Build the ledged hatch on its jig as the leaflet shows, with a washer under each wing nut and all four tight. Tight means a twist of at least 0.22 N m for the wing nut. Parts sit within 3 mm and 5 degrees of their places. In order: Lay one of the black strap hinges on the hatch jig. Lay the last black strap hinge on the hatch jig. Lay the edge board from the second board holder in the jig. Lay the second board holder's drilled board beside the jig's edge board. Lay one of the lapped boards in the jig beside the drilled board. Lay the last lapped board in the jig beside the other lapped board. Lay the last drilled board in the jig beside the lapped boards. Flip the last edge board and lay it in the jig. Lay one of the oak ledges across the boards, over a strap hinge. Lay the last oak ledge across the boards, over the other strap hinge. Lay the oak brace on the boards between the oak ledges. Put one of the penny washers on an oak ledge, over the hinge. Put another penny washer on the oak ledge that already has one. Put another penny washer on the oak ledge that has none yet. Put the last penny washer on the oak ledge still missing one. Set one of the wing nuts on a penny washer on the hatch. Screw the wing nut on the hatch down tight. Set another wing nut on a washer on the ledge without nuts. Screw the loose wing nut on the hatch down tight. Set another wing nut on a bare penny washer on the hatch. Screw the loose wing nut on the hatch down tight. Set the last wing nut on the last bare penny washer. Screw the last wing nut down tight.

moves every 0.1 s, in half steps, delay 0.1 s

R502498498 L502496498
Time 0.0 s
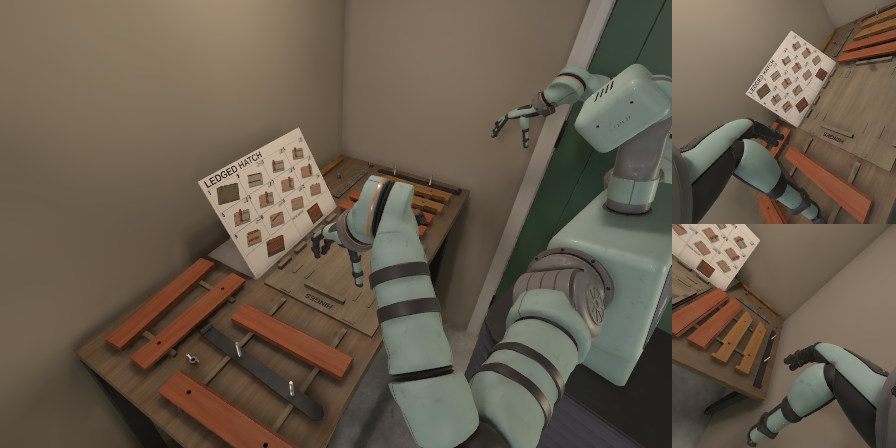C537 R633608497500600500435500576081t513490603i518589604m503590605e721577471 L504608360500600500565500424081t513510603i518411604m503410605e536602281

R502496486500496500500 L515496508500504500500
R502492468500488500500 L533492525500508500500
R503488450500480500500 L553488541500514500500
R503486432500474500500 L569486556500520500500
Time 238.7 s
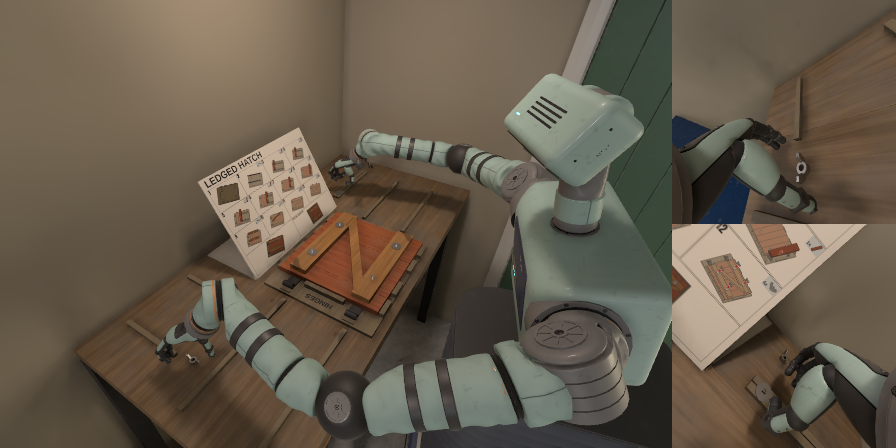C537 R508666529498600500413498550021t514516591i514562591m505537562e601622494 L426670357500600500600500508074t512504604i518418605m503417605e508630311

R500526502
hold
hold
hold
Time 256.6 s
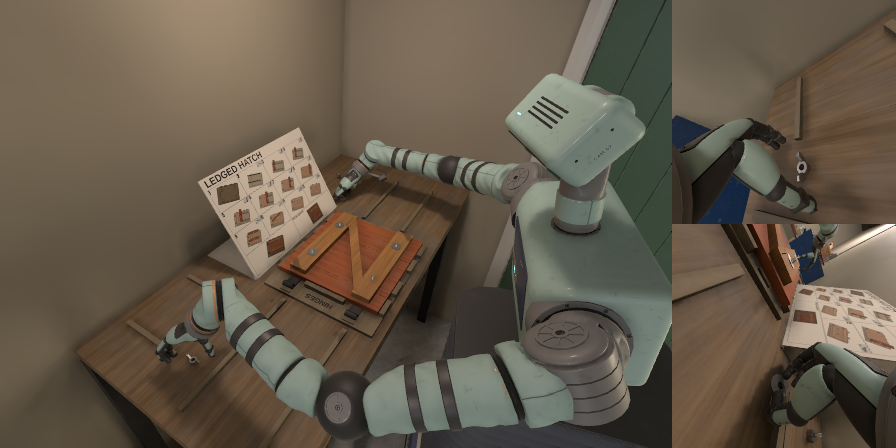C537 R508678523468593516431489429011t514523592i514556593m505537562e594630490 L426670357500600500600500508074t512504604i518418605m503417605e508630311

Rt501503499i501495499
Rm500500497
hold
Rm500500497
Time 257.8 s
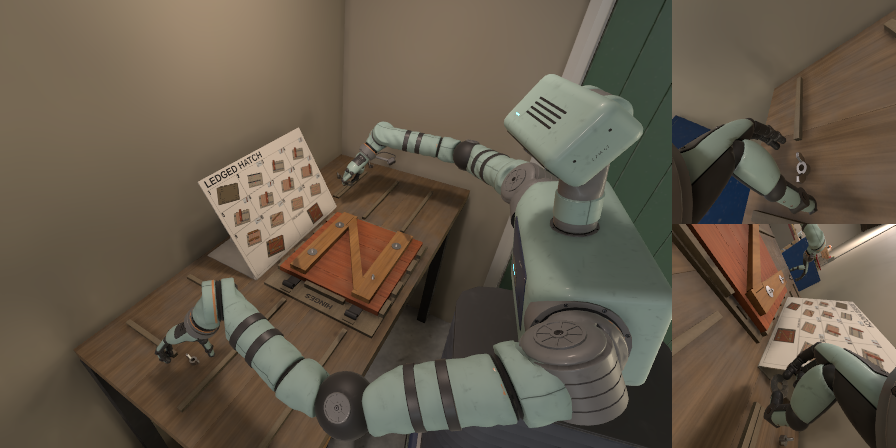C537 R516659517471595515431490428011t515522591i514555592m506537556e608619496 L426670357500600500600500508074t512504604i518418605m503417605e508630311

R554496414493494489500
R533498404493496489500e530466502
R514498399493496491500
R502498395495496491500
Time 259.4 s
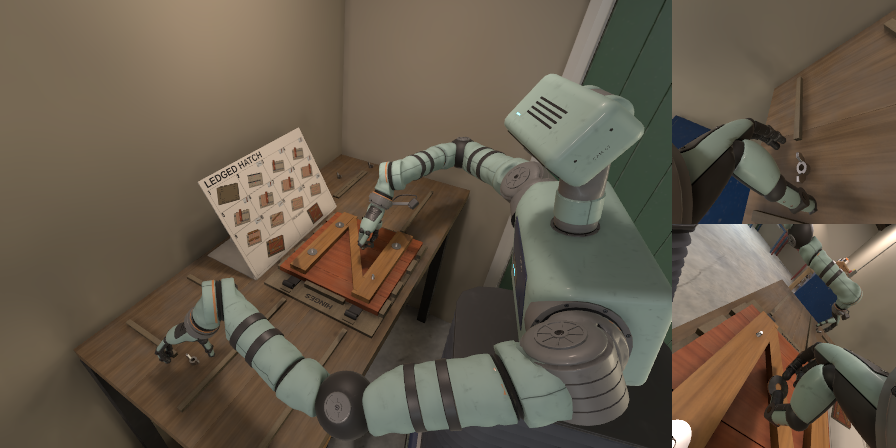C537 R525659431495600502438499422008t515524590i515552591m506537556e598618494 L426670357500600500600500508074t512504604i518418605m503417605e508630311

R497504417497498496500t500503499i500497499m500500499
R499516449498498498500t500503501i500499501m500499507
R501514478t500503501
R503504496498500500500t500503501
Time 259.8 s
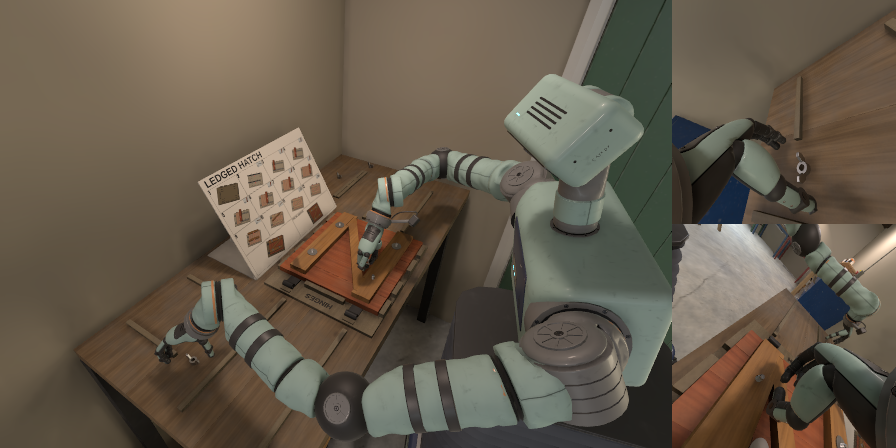C537 R524661413499600501439500421003t515527589i516548590m506537556e584624488 L426670356500600500600500508074t512504604i518418605m503417605e508630311

Rt500501500i500499500
Ri500500501
Ri499500500
R503496508500494500500i500501500
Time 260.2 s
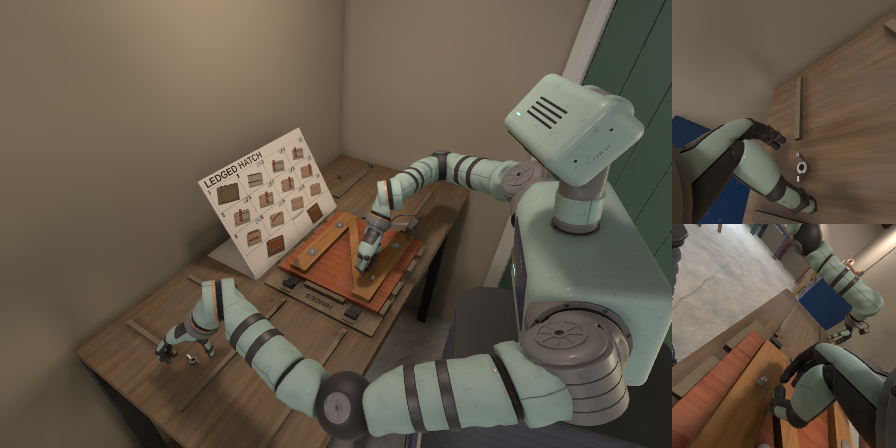C537 R524662413499600500439500421000t515529590i516548591m506536562e584625488 L426670357500600500600500508074t512504604i518418605m503417605e508630311

R503496521500488500500i500501500
R503496537500480500500t499494500i499507500
R506496547498474502500t499489501i498513500
R505496551498472502500t499488501i498512500
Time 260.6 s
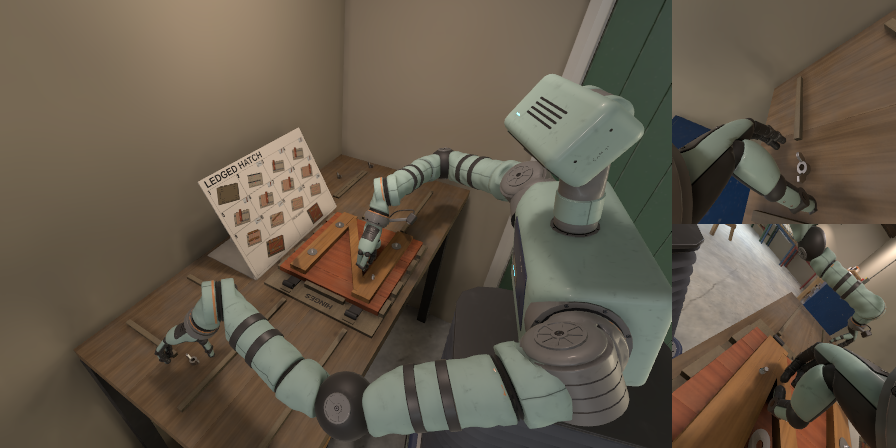C537 R524662418499600500446500416003t515528590i515550592m506537562e587623490 L426670357500600500600500508074t512504604i518418605m503417605e508630311

R505498551498472500500i499508500
R503508539498478500500
R501520520500488500500
R503518508500494500500
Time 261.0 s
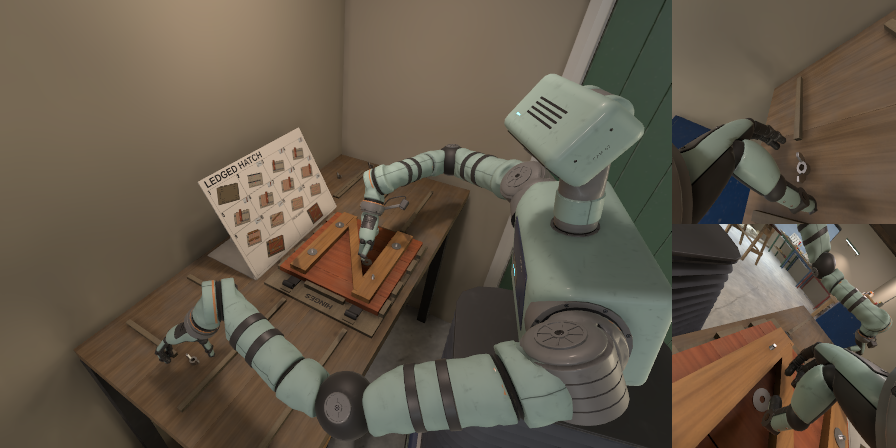C537 R525663428499600497464497407020t514517591i514562592m506537562e592622492 L426670357500600500600500508074t512504604i518418605m503417605e508630311

hold
hold
R500512498502500500500
R500526498
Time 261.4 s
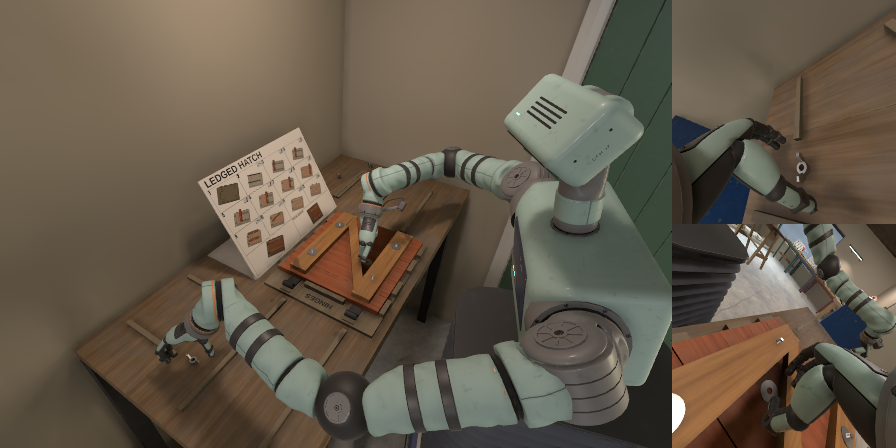C537 R525665429499600497467497406021t514516591i514563592m506537562e593624492 L426670357500600500600500508074t512504604i518418605m503417605e508630311

R500526498
R502518498
R502508498
hold
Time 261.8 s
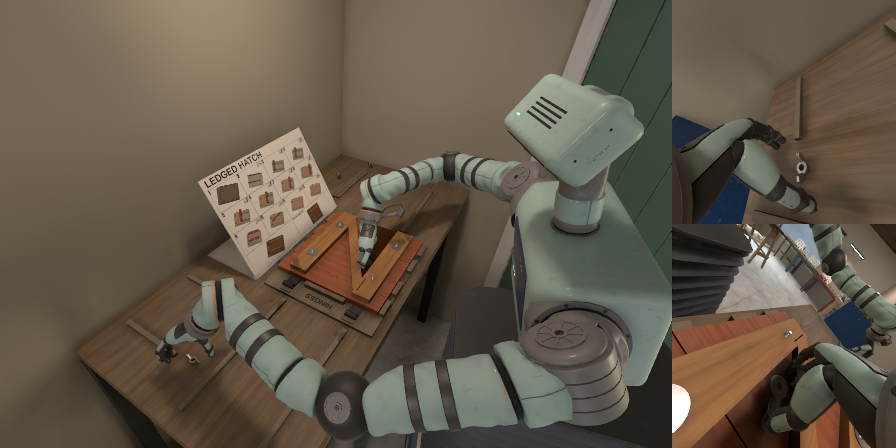C537 R525671429499600497467497406021t514516591i514563592m506537562e593627491 L426670357500600500600500508074t512504604i518418605m503417605e508630311

hold
Rt500503500i500497500
Rt501509500i501492500
Rt501512499i502488500
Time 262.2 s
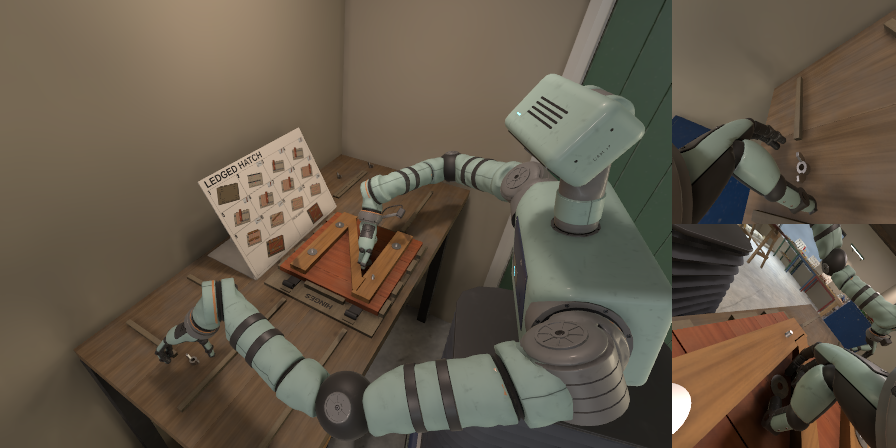C537 R525671429499600497467497406019t514518591i514561592m506536562e593627491 L426670357500600500600500508074t512504604i518418605m503417605e508630311

Ri502489500
Rt500501499i500499499
Rt499498498i500497497m500500499
Rt499500498i500495497m500500497
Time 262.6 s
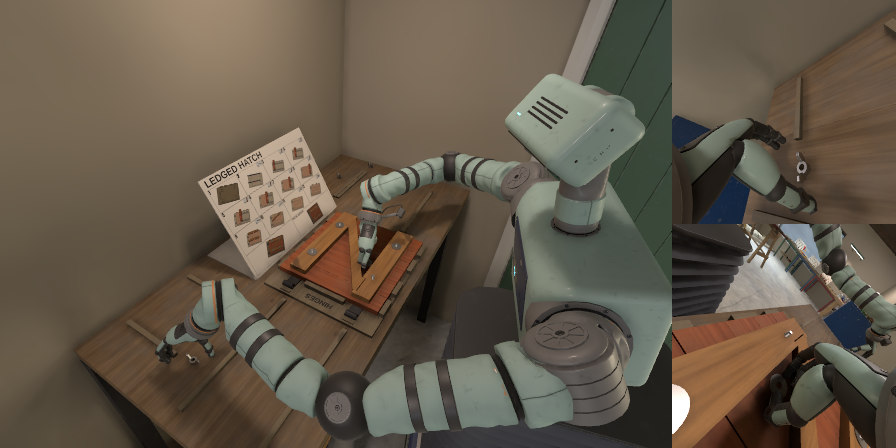C537 R525671429499600497467497406012t514522591i515556592m506536562e593627491 L426670357500600500600500508074t512504604i518418605m503417605e508630311

Ri501496498
Rt501504499i501496499
Rt501505499i501495499m500500497
hold
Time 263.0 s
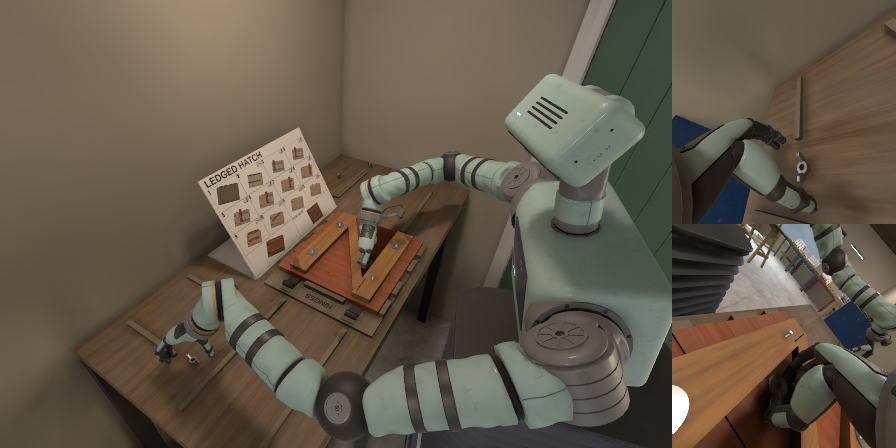C537 R525671429499600497467497406012t514521591i515555591m506537560e593627491 L426670356500600500600500508074t512504604i518418605m503417605e508630311

R502498500
R502478500m500500497
R503456496502502498500
R501440476502506498500
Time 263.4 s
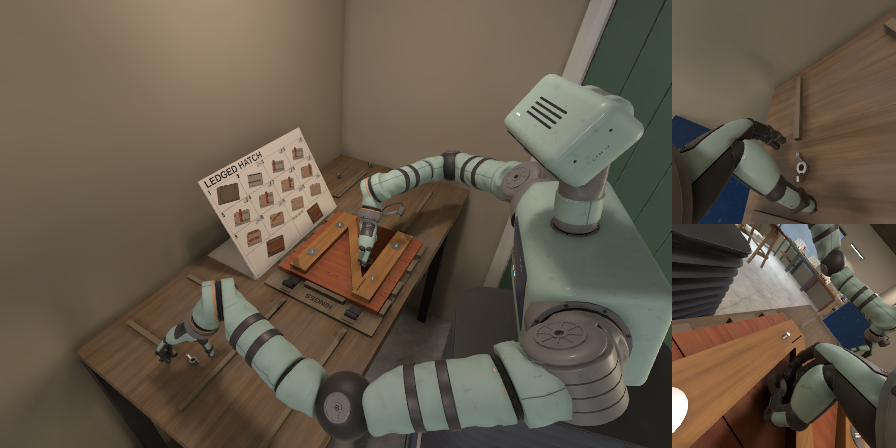C537 R525668429499600498466498406012t515521591i515555592m506537556e593626491 L426670357500600500600500508074t512504604i518418605m503417605e508630311

R498438453502512500500t500504498m500500498
R497460433502520500500
R496490423502522498500
R498512441500516498500m500501498
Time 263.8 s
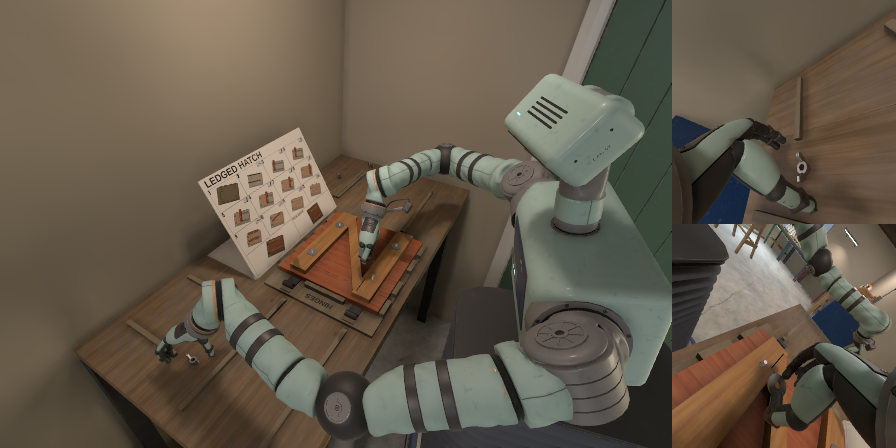C537 R524659418500600500456500410012t515522591i515555592m506537554e587620490 L426670357500600500600500508074t512504604i518418605m503417605e508630311

R500522470500508500500
R504514488
hold
R502498498
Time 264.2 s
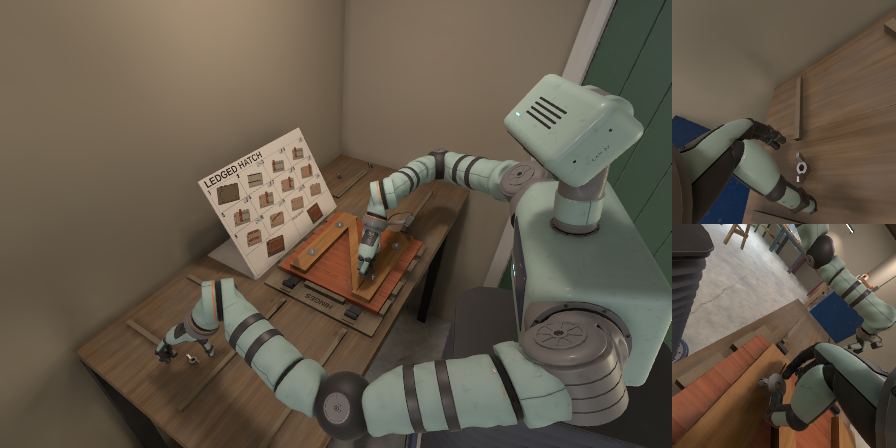C537 R524662412500600501451501413012t515522591i515555592m506538553e582623487 L426670357500600500600500508074t512504604i518418605m503417605e508630311

hold
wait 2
R502498500
R502498502
hold
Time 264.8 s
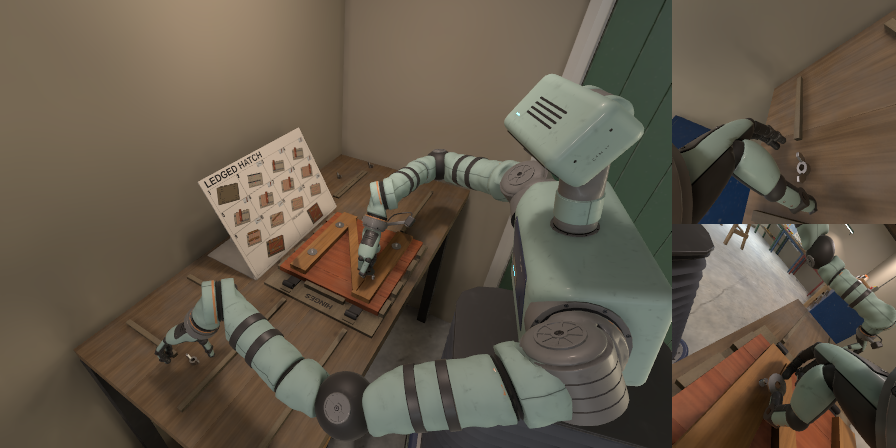C537 R524663412500600500451500413012t515522591i515555592m506538553e582624487 L426670357500600500600500508074t512504604i518418605m503417605e508630311

hold
R502498498
hold
R509498495
R517498490
R517502490
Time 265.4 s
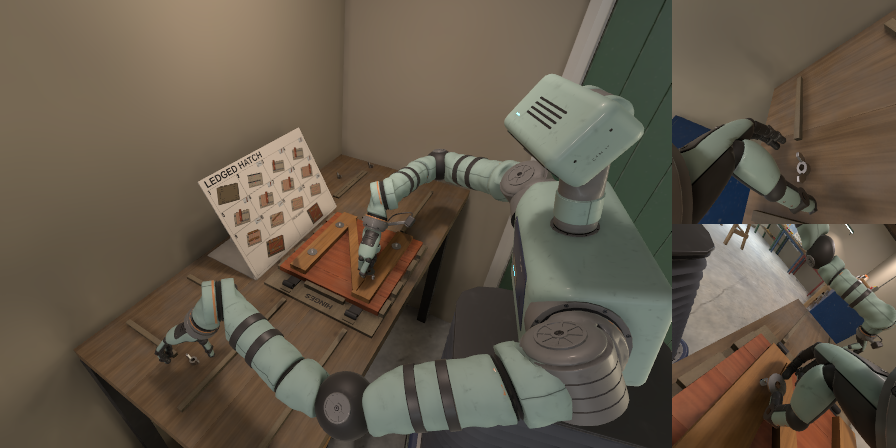C537 R524663412500600500451500413012t515522591i515555592m506538553e582624487 L426670357500600500600500508074t512504604i518418605m503417605e508630311

R511504493
R502504498
R498504502
R500502500
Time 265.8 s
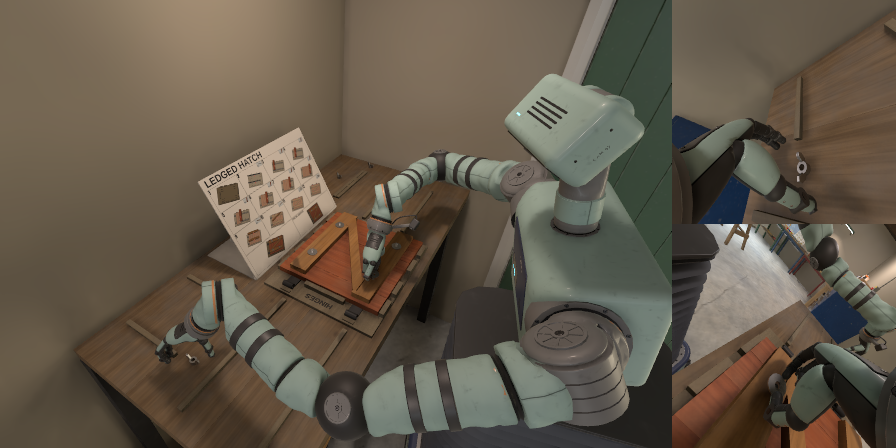C537 R527664411500600500451500413012t515522591i515555592m506538553e583624487 L426670357500600500600500508074t512504604i518418605m503417605e508630311

R501500496
R503500494
R506498497
R506498499
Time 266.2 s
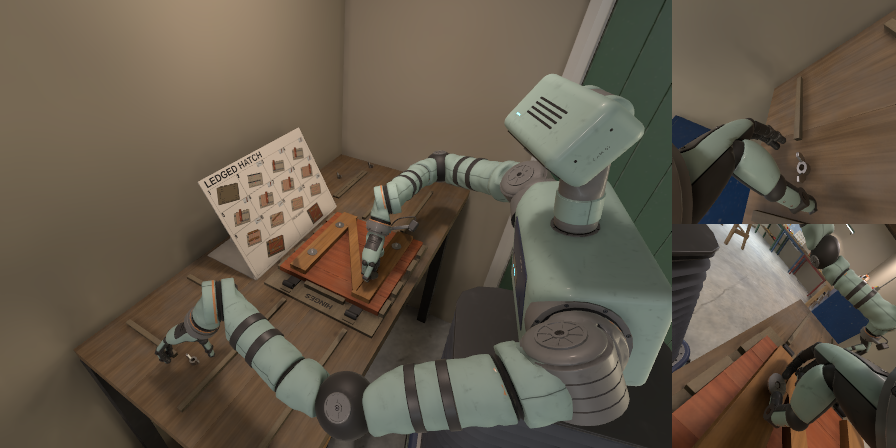C537 R526665410500600500451500413012t515522591i515555592m506538553e583625487 L426670357500600500600500508074t512504604i518418605m503417605e508630311

R504498503
R504500503
R502502498
R500504498
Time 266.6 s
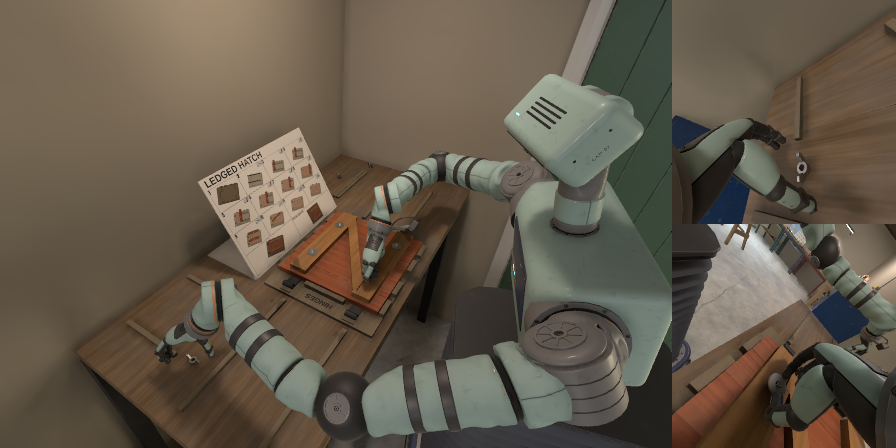C537 R527665411500600500451500413012t514522591i515555592m506538553e584625488 L426670356500600500600500508074t512504604i518418605m503417605e508630311

R500506498
R502504498t500501499i500497498
Rt499500500i499500500
Rt500499500i500501500
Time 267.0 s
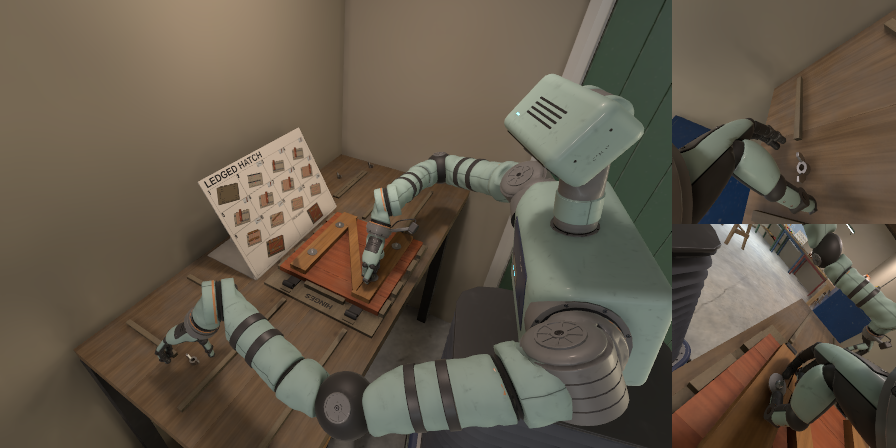C537 R527667411500600500451500413012t515522591i515555592m506538553e583626487 L426670357500600500600500508074t512504604i518418605m503417605e508630311

Rt500498500i500502500
Rt500497500i500504500
Rt499496500i499506500m500499504
Ri499504500m500500505
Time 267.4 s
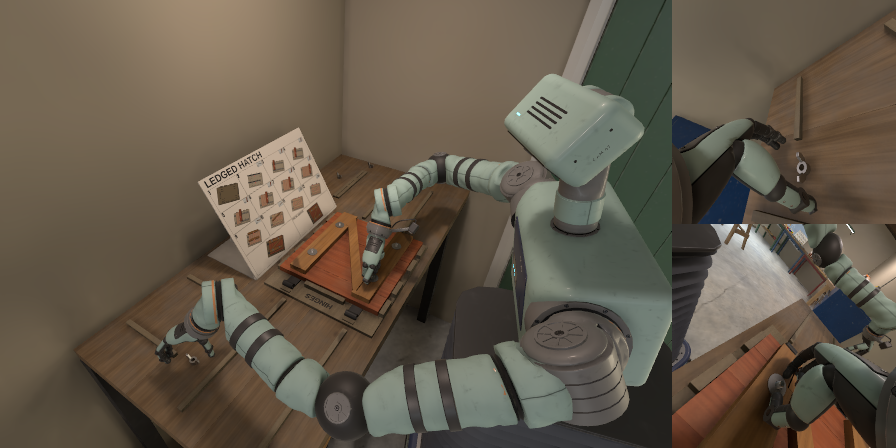C537 R527667411500600500451500413014t514521591i514557592m506538553e583626487 L426670357500600500600500508074t512504604i518418605m503417605e508630311

Ri500502499m500500505
Rm500500505
hold
Rm500499504
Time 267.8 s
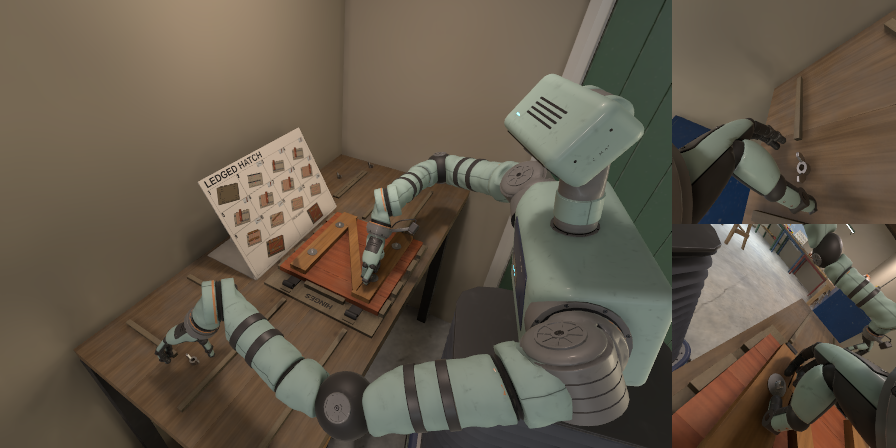C537 R527667411500600500451500413020t513517591i514561592m506538558e583626487 L426670357500600500600500508074t512504604i518418605m503417605e508630311

hold
hold
L504474499
L504452499
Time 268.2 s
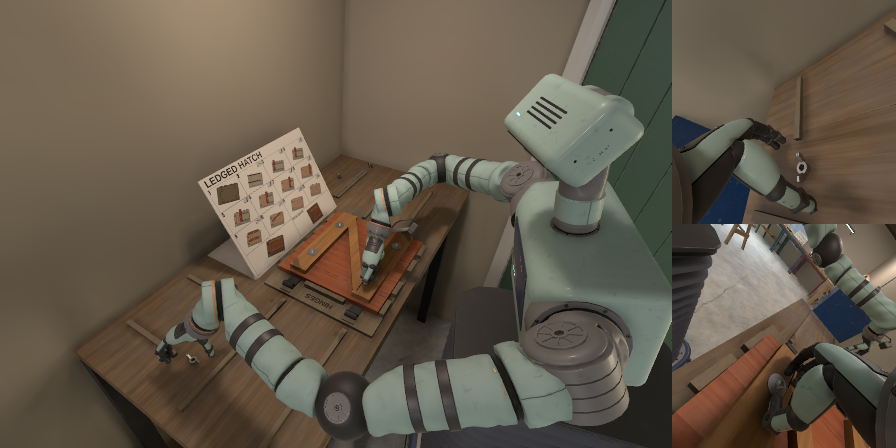C537 R527667411500600500451500413019t513517591i514561591m506537562e583626487 L426670357500600500600500508074t512504604i518418605m503417605e508630311

L502448498
L502456498
L502472498
hold
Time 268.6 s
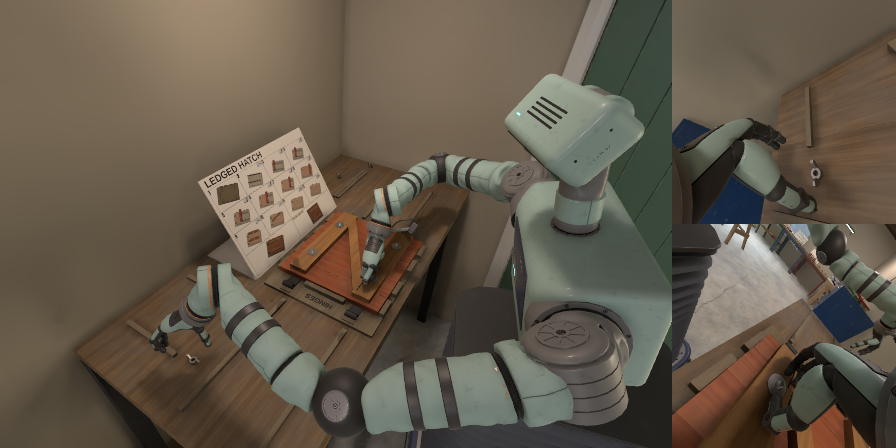C537 R527667411500600500451500413019t513517591i514561591m506537562e583626487 L426660357500600500600500508074t512504604i518418605m503417605e507627310

hold
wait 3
L504496501
hold
L504496501
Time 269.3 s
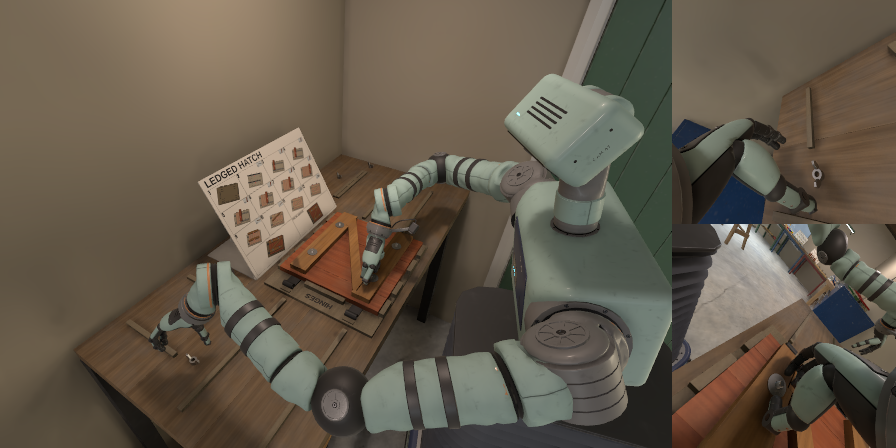C537 R527667411500600500451500413019t513517591i514561591m506537562e583626487 L426659357500600500600500508074t512504604i518418605m503417605e507627311

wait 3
Li499499500m500506500
Lt501502500i498496500m500523494
Lt501505499i497495499m501541476
Lt500506499i496495499m502538462
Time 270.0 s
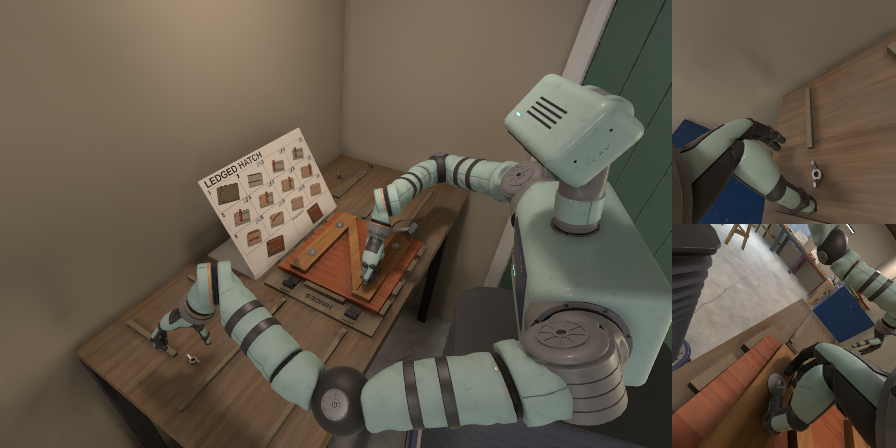C537 R527667411500600500451500413019t513517591i514561591m506537562e583626487 L426659357500600500600500508072t512505604i517416605m503425605e507627311

Lm502523467
hold
hold
Lm500500495
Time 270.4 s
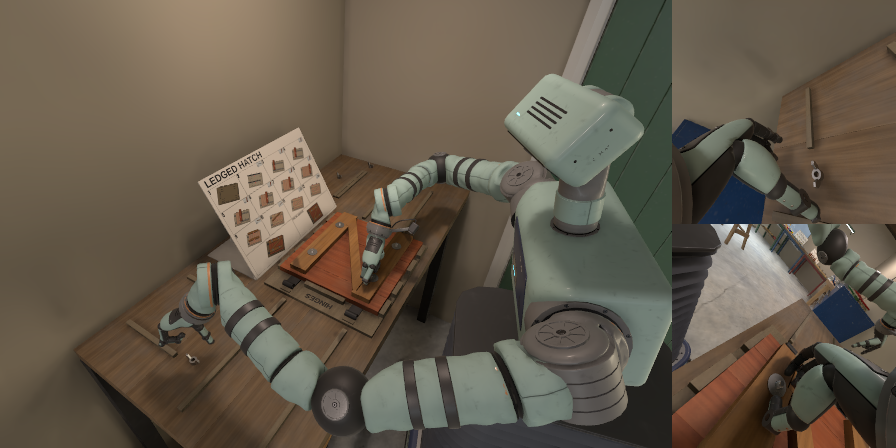C537 R527667411500600500451500413019t513517591i514561591m506537562e583626487 L426659357500600500600500508060t512510603i513413604m505463567e507627311

R502494500500502502500 L504500499
R501470504500504502500 L502520498
R503450510500508500500t501501500 L502538500t500497501i500503501
R506456527500518500500t501503499i500497499m500500499 L502542500t500492501i500508498
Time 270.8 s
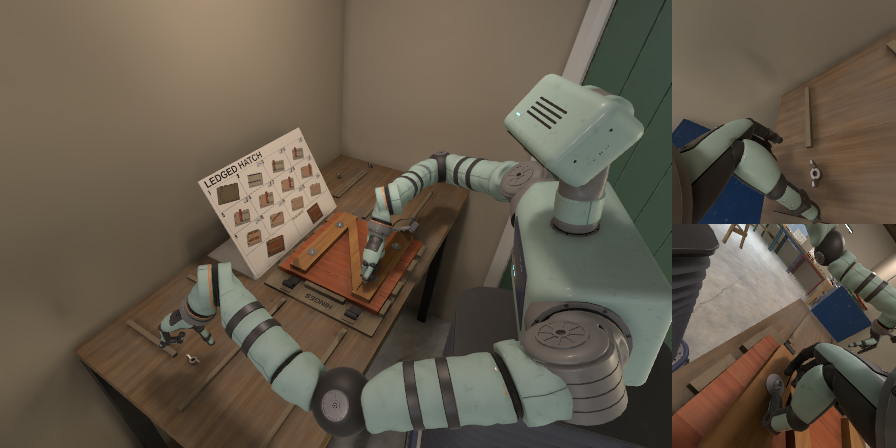C537 R527664411499600500450500414019t513517591i514561591m506537562e584625488 L426662357500600500600500508060t512511603i513413605m505463562e507628311

R508472543500530500500t501502500i500499500m499500500 L502538498t501490498i500512492
R509484552498536500500t500502500i500498500 L504522499t500489493i500511489
R511492552498536500500t500499500i500500501m500500501 L504504501500502502500t500488488i500510488
R511494552500536500500t500499500 Lt500490488i501510493
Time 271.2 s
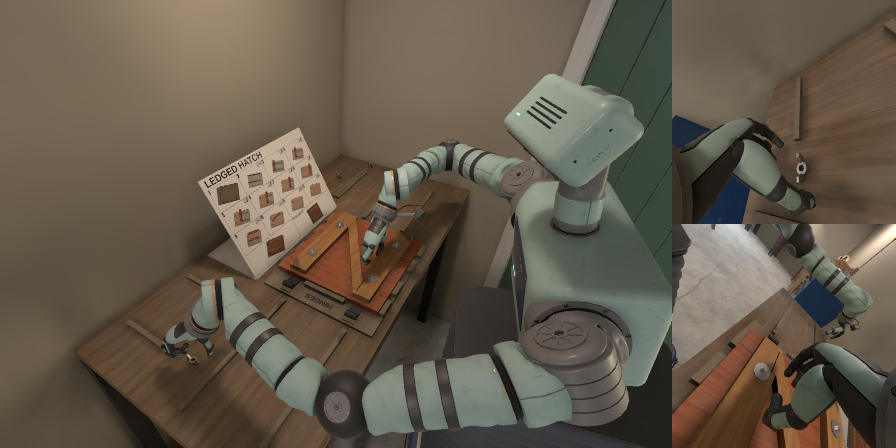C537 R528658420499600500433499426016t514519590i514560591m505537562e591617493 L426670357501600500600499508042t513500602i513427599m505463562e508631311

R509496552502536498500 Lt501488492i501510496
R509496552500536498500 Lt501489496i501508499
R509496552500536500500 Li500503500
R511494552500536500500 Lt500498499i501506499
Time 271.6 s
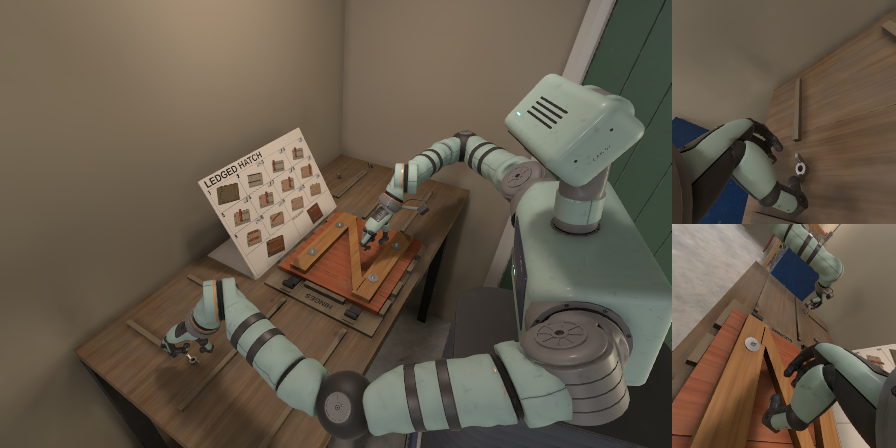C537 R530657432500600499415500447017t514519590i514560592m505537563e602612496 L426670357500600500600500507023t514486591i514438591m505463562e508631311

R511494552500536500500 Lt500502500i500501500
R509496552502536500500 Lt500500501
R509494552502536500500 Lt500499500i499500500
R509494552500536500500 Lt500493498i501507497m500500499
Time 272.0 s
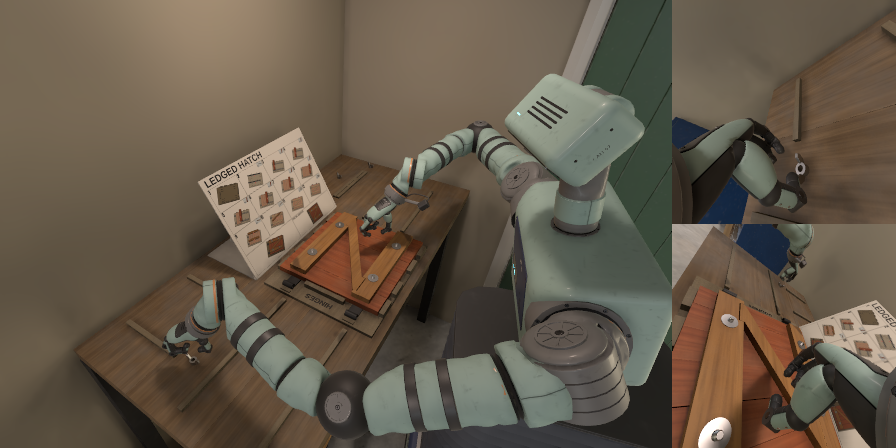C537 R531657442500600499405500470017t514518590i514560592m505537563e611605497 L426670357500600500600500507019t514484590i514442591m505463562e508631311

R509496552500536500500 Lt500498499i500499500m500500501
R509496552502536500500 Lt500499500m500500501
R509494552502536500500 Lm500500501
R511494550500536500500
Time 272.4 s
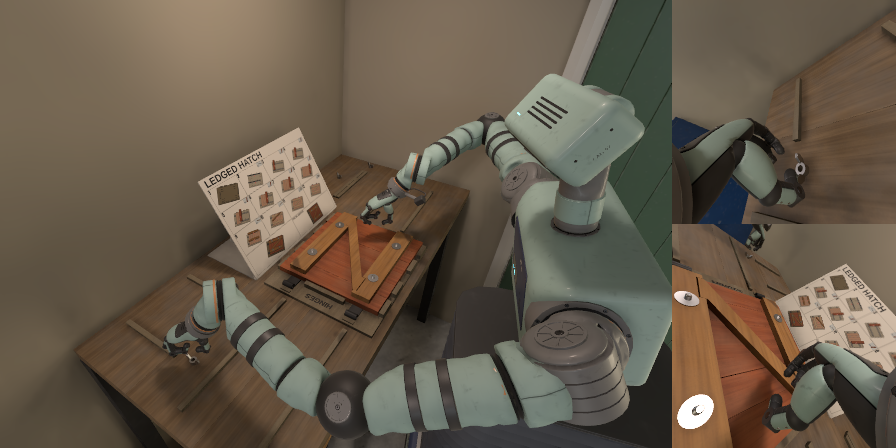C537 R533656454500600499400500497017t514518590i514560592m505537563e618599497 L426670357500600500600500507014t514480590i514443590m505463562e508631311

R511494550500536500500
R509494552502536498500
R509496552502536498500
R509496552500536500500
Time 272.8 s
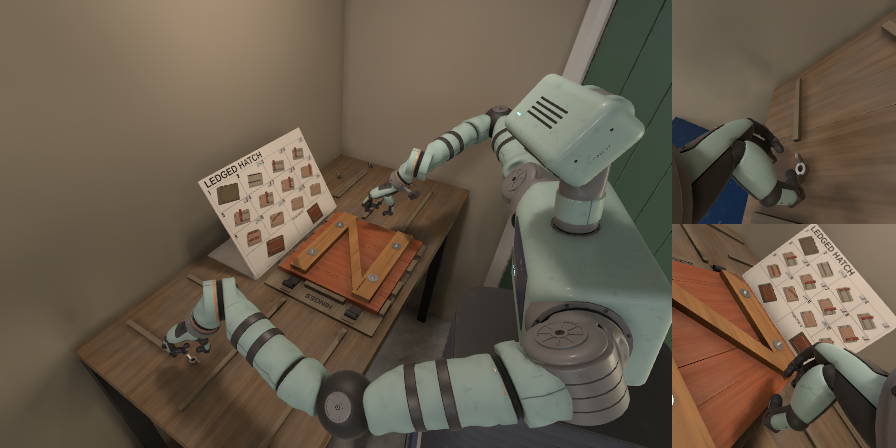C537 R535656468500600499404500528017t514518590i514560592m505537563e622594496 L426670357500600500600500507016t514481590i514440591m505463563e508631311

R511494552500536500500
R511494550502536500500
R511494552502538500500 L503496496
R509494552502536500500
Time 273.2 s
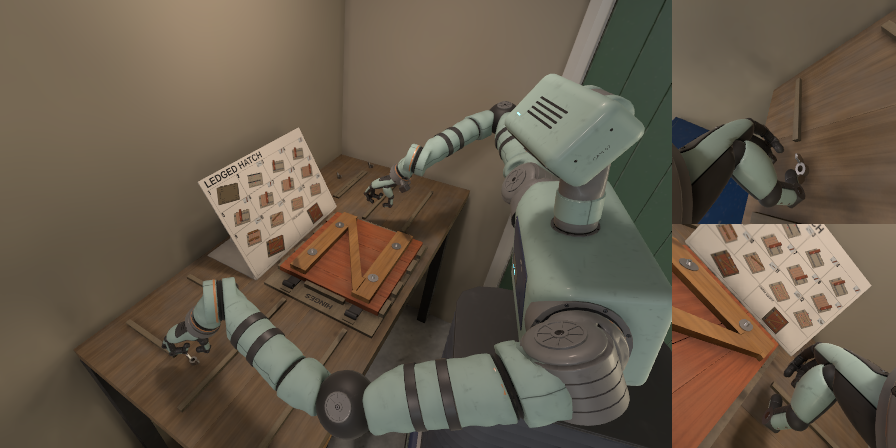C537 R537655480500600499416500554017t514518590i514560592m505537563e624591496 L426670357500600500600500507016t514481590i514440591m505463563e508631311

R509494550502536500500
R511494550500536500500
R511494552500536500500
R509494552502536498500
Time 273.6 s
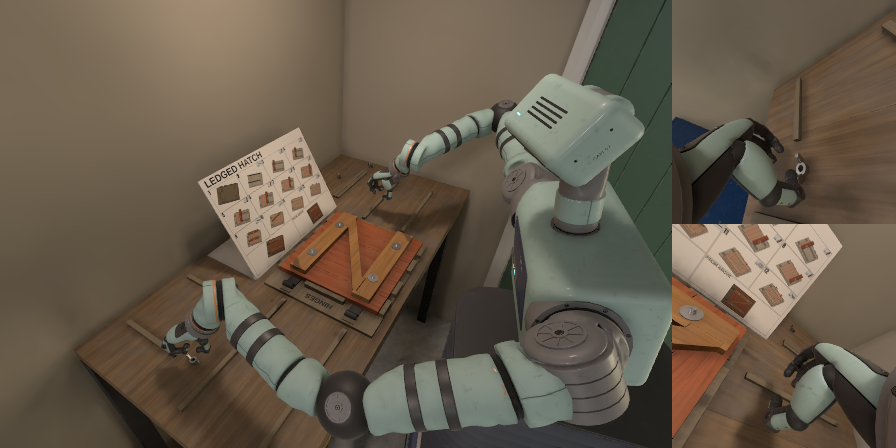C537 R538655490499600499432500573017t514518590i514560592m505537563e624590496 L426670357500600500600500507016t514481590i514440591m505463563e508631311

R509494550502536498500
R509494550500536500500
R509494552502536500500
R509494552502536500500
